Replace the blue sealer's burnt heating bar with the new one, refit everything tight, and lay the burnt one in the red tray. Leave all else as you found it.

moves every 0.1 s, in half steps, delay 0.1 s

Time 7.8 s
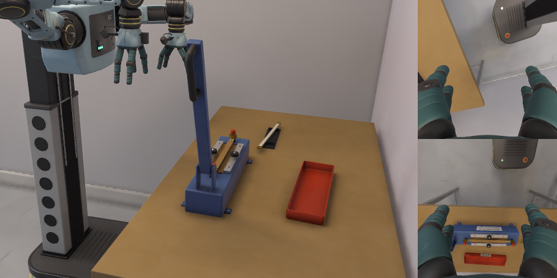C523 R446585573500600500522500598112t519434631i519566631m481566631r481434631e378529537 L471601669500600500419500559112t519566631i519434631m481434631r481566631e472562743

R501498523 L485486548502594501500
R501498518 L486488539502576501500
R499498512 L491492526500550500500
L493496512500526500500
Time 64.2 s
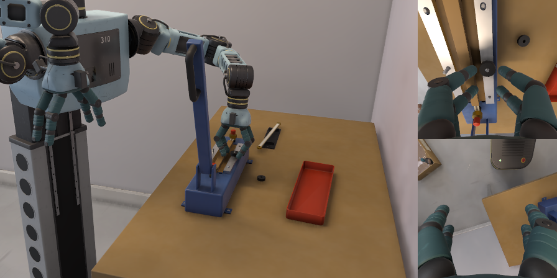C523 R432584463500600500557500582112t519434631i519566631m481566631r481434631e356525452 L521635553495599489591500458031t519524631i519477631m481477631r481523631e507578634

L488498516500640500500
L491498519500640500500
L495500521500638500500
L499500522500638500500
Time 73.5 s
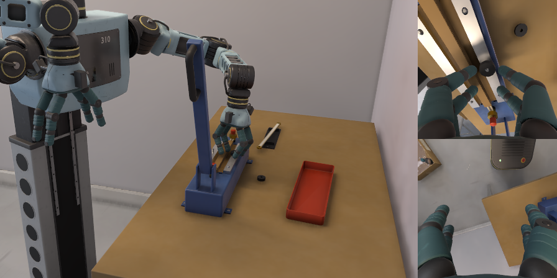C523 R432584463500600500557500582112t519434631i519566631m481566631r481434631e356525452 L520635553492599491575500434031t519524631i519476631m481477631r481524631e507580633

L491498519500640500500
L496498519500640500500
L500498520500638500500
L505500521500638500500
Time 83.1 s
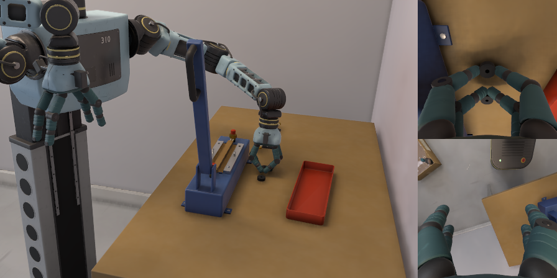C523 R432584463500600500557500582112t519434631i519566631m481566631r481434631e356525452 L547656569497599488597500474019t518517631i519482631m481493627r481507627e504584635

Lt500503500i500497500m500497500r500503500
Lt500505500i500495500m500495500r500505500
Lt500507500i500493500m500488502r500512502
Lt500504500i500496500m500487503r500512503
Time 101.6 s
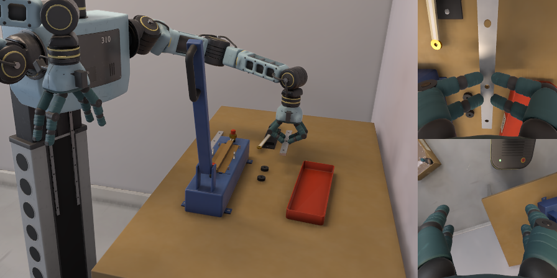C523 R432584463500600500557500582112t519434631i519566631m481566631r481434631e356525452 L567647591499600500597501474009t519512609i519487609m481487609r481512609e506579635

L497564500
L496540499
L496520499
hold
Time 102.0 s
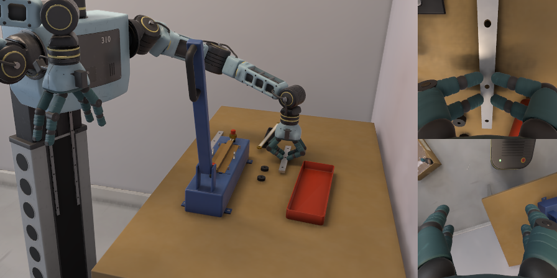C523 R432584463500600500557500583112t519434631i519566631m481566631r481434631e356525452 L568660592500600500597500474009t519512609i519487609m481487609r481512609e506584632

hold
hold
Lt500496498m500507495
L497500500t500498499i500503498m500503498r500497498
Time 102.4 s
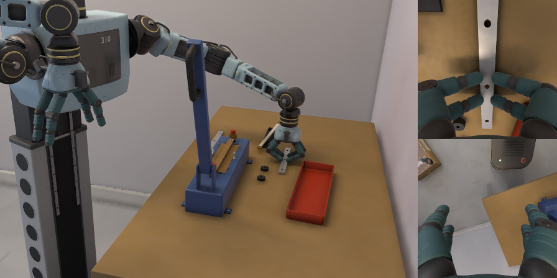C523 R432584463500600500557500582112t519434631i519566631m481566631r481434631e356525452 L567661591500600500597500474009t519512609i519487609m481487609r481512609e506584632

Lt500501500i500499500m500499500r500501500
Lt500503500i500497500m500497500r500503500
Lt500504500i500496500m500496500r500504500
Lt500503500r500503500
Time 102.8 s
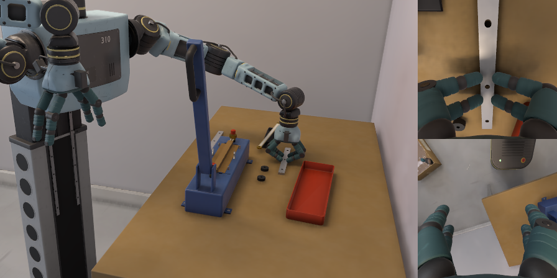C523 R432584463500600500557500582112t519434631i519566631m481566631r481434631e356525452 L567661591500600500597500474012t519514609i519486609m481486609r481514609e506585632

hold
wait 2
L500484500
L500464500
L499434502
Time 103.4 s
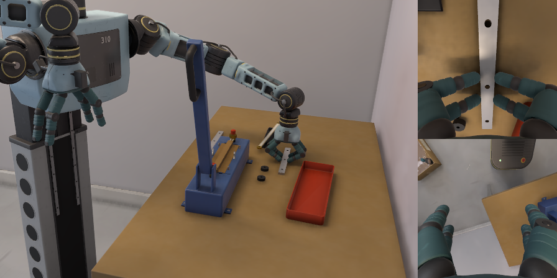C523 R432584463500600500557500582112t519434631i519566631m481566631r481434631e356525452 L567661591500600500597500474017t519516609i519483609m481483609r481516609e506584632

L497410500
L497394500
L497388500
L497396500
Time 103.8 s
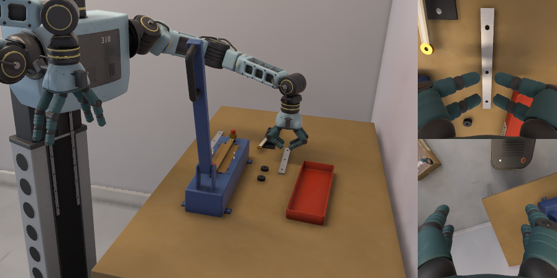C523 R432584463500600500557500582112t519434631i519566631m481566631r481434631e356525452 L568647591501600500597499474017t519516609i519483609m481483609r481516609e506579636

L497414500
L499440502
hold
hold
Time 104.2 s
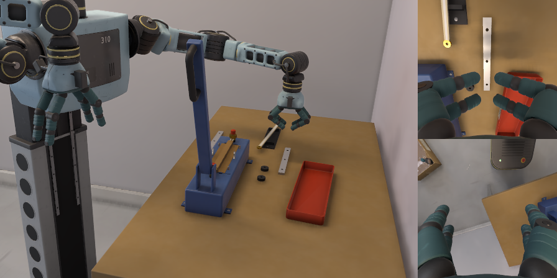C523 R432584463500600500557500582112t519434631i519566631m481566631r481434631e356525452 L568631592501600500597499474017t519516609i519483609m481483609r481516609e506575638

hold
L498498499
Lt500503504i500498504m500498504r500503504
Lt500514515i500487515m500487515r500514515
Lt500530522i500469522m500469522r500532522
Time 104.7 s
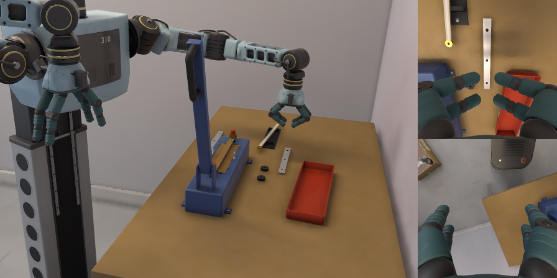C523 R432584463500600500557500582112t519434631i519566631m481566631r481434631e356525452 L568630592500600500597500474018t519517610i519483610m481483610r481517610e506575638

Lt500540517i500457517m500457517r500543517
Lt500532507i500463508m500463508r500537508
hold
Lt500509499
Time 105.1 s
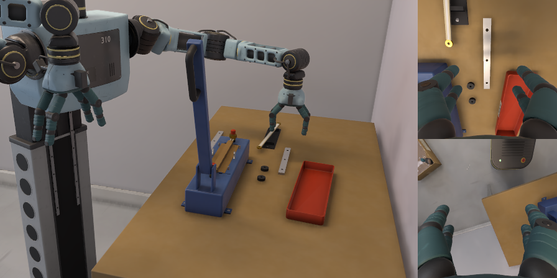C523 R432584463500600500557500582112t519434631i519566631m481566631r481434631e356525452 L568630591500600500597500474088t519553632i519449632m481449632r481551631e506575638

hold
Lt500501500i500501500m500501500r500499500
L485490494t500488500i500512500m500512500r500488500
L467476484r500488500
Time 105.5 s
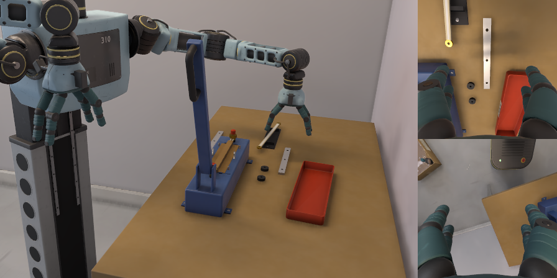C523 R432584463500600500557500582112t519434631i519566631m481566631r481434631e356525452 L568630591500600500597500474112t519566631i519434631m481434631r481566631e506575638

L440468466t500489499i500511499m500511499r500489499
L413468449t500489499i500510499m500510499r500489499
L393478436t500488500i500511500m500511500r500488500
L380488430t500488500i500512500m500512500r500487500
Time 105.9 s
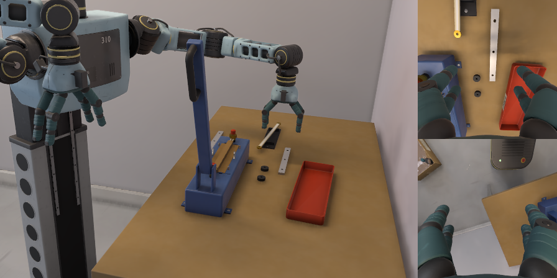C523 R432584463500600500557500582112t519434631i519566631m481566631r481434631e356525452 L559626586501600500597499474086t519551631i519448631m481448631r481552631e505573640

L376496426t500487500i500512500m500512500r500487500
L373500427t500488500i500512500m500512500r500488500e505504489
L373504427t500488500i500512500m500512500r500488500e509510484
L377510427t500488500i500512500m500512500r500488500
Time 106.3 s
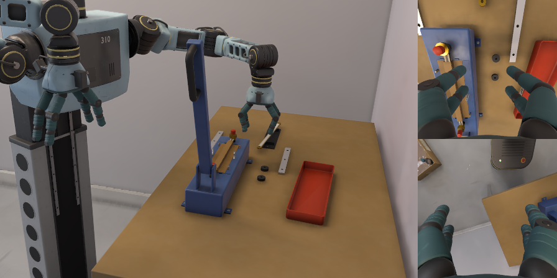C523 R432584463500600500557500582112t519434631i519566631m481566631r481434631e356525452 L539624574501600500597499474056t519534631i519462631m481462631r481537631e504573642

L388524436t500495500i500512500m500512500r500489500
L407544447t500495500i500505500m500505500r500495500
L434550462i500505500m500505500r500496500
L461548479t500493498i500509497m500509497r500491497
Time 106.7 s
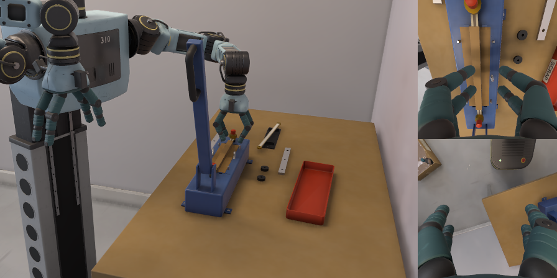C523 R432584463500600500557500582112t519434631i519566631m481566631r481434631e356525452 L521627563501600500597499474035t519525631i519474631m481474631r481526631e506577637

L483532490t500499499i500503499m500503499r500498499
Lt500501500i500501500m500500501r500500501
Li500498501m500498501
hold
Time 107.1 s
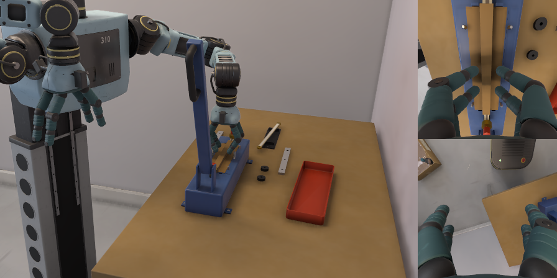C523 R432584463500600500557500582112t519434631i519566631m481566631r481434631e356525452 L515635559500600500597500474025t519521630i519479630m481479630r481520630e506580635

hold
L496508502
L495516504
L495524504
L498524503
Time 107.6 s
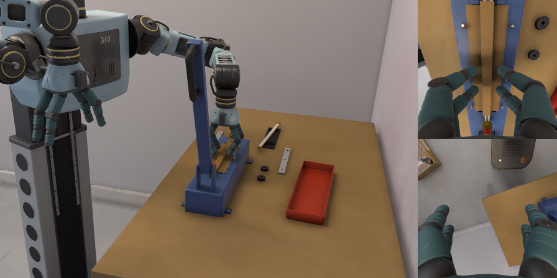C523 R432584463500600500557500582112t519434631i519566631m481566631r481434631e356525452 L514636559500600500597500474028t519522631i519478631m481478631r481523632e506581635

L499516502
hold
hold
Lr500500499
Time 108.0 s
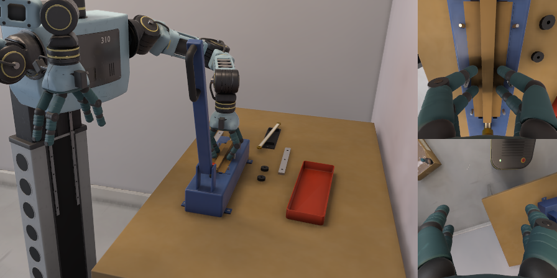C523 R432584463500600500557500582112t519434631i519566631m481566631r481434631e356525452 L514639559500600500597500474028t519522631i519478631m481478631r481522632e505582635

hold
Lt500495500i500505500m500506500r500494499
Lt500490500i500510500m500510500r500495500
Lt500496500i500504500m500505500
Lt500496500i500504500m500505500r500496500
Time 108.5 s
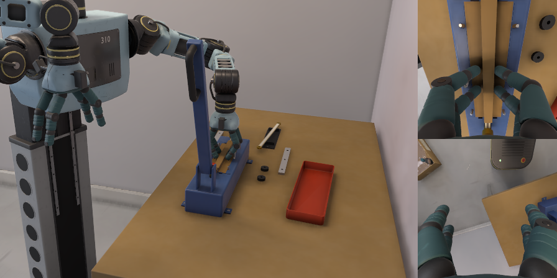C523 R432584463500600500557500582112t519434631i519566631m481566631r481434631e356525452 L514639559500600500597500474016t519516631i519483631m481484631r481518631e505582635

Lt500502500i500503500r500496500
Lr500496500
Lt500497499i500503499m500504499r500497499
Lt500492498i500509496m500510496r500490496
Lt500489496i500515493m500516493r500484493
Li500515493
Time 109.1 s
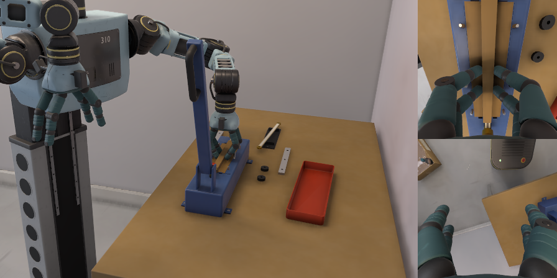C523 R432584463500600500557500582112t519434631i519566631m481566631r481434631e356525452 L514639559500600500597500474013t519515631i519486631m481486631r481516631e505582635

hold
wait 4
L497494500
L497486500
L499472502
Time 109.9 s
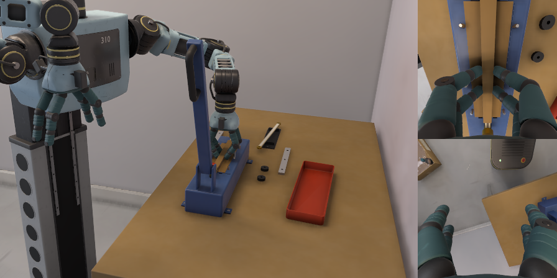C523 R432584463500600500557500582112t519434631i519566631m481566631r481434631e356525452 L514639559500600500597500474012t519515630i519487630m481487631r481515630e505582635

L499462502
L499456502
L499452504
L504454518
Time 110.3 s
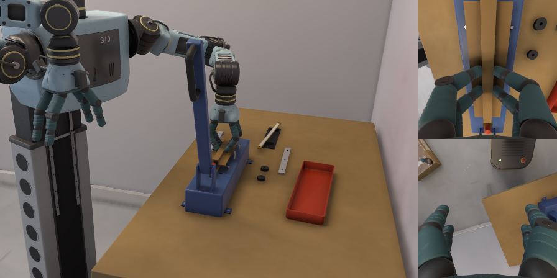C523 R432584463500600500557500582112t519434631i519566631m481566631r481434631e356525452 L514632559500600500597500474012t519515630i519487630m481487631r481515630e506580635

L509458539
L518466567
L526474593
L530484611
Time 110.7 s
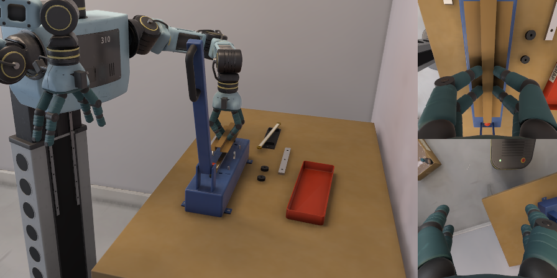C523 R432584463500600500557500583112t519434631i519566631m481566631r481434631e356525452 L516626567500600500597500474012t519515630i519487630m481487631r481515630e504575641

L533492621
L533498624
L533498624
L533498624e425428544
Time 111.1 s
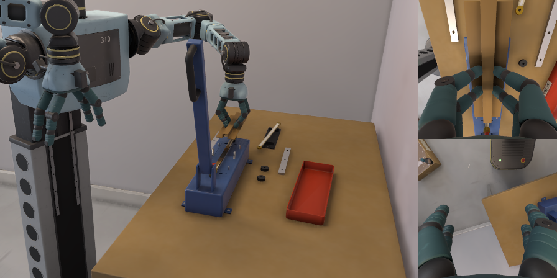C523 R432584463500600500557500582112t519434631i519566631m481566631r481434631e356525452 L522624588500600499597500474012t519515630i519487630m481487631r481515630e492560655

L535498625
L533498624
L533498624
L533498624
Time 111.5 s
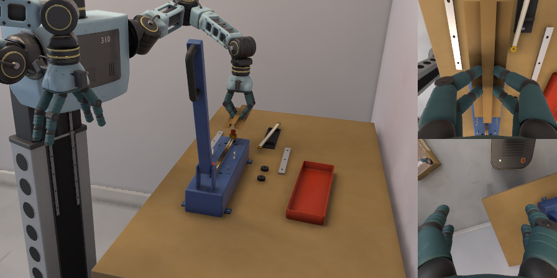C523 R432584463500600500557500582112t519434631i519566631m481566631r481434631e356525452 L528624607500600499597500474012t519515630i519487630m481487631r481515630e479548662

L533498624
L535502622
L533508618e481496506
L530526611e494508505
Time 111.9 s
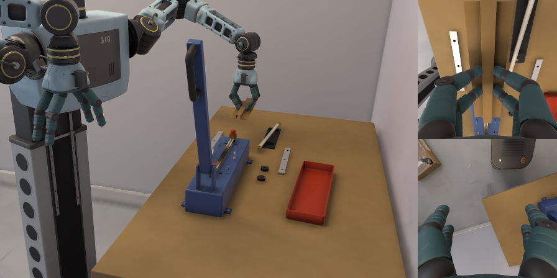C523 R432584463500600500557500582112t519434631i519566631m481566631r481434631e356525452 L534625631500600499597500474012t519515630i519487630m481487631r481515630e471542664

L527548599
L519574579
L514594555
L508604530
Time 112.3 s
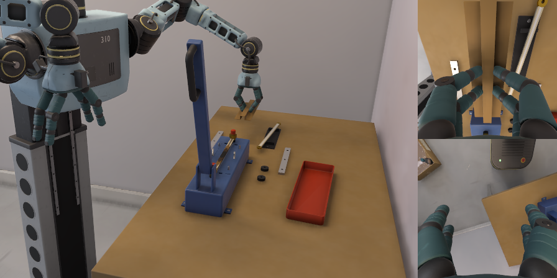C523 R432584463500600500557500583112t519434631i519566631m481566631r481434631e356525452 L539634648500600499597500474012t519515630i519487630m481487631r481515630e472544665

L502606514
L499590502
L497572498
L496546495
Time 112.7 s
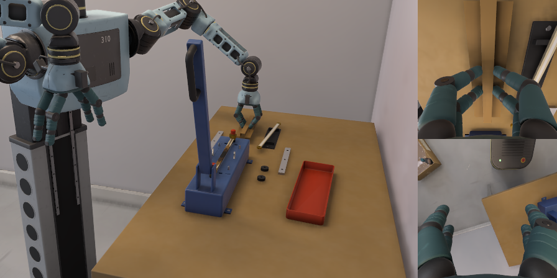C523 R432584463500600500557500582112t519434631i519566631m481566631r481434631e356525452 L540650651500600500597500474012t519515630i519487630m481487631r481515630e479550663

L497528498
hold
hold
hold
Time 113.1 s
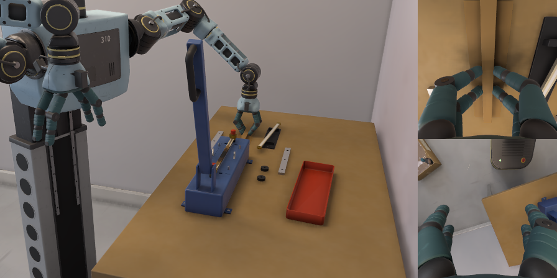C523 R432584463500600500557500583112t519434631i519566631m481566631r481434631e356525452 L540657651500600500597500474012t519515630i519487630m481487631r481515630e481553662

hold
Lt500495499i500507498m500508497r500493498
Lt500499500i500500499m500499500r500499500
Lt500502500i500498500m500498500r500502500
Lt500504500i500496500m500496500r500504500
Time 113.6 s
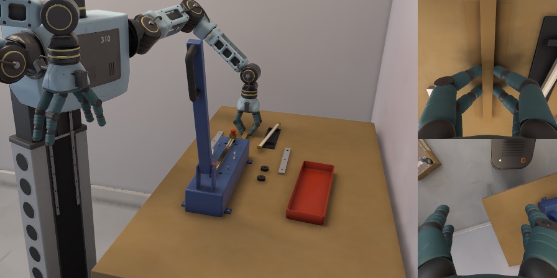C523 R432584463500600500557500582112t519434631i519566631m481566631r481434631e356525452 L540657651500600500597500474014t519515631i519485631m481485631r481516631e482553662

hold
Li500497500m500496500
Lt500502500i500497500r500502500
Lm500497500
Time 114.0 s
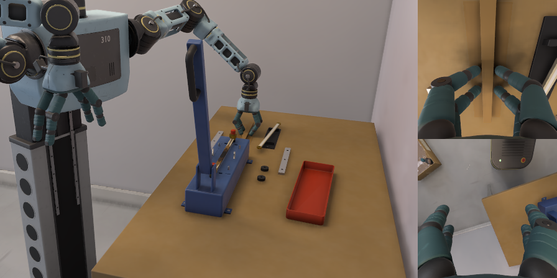C523 R432584463500600500557500582112t519434631i519566631m481566631r481434631e356525452 L540657651500600500597500474021t519519631i519482631m481481631r481519631e482553662

hold
Lt500501500i500499500r500501500
L497492500
L497480500
L497456500
L496428499
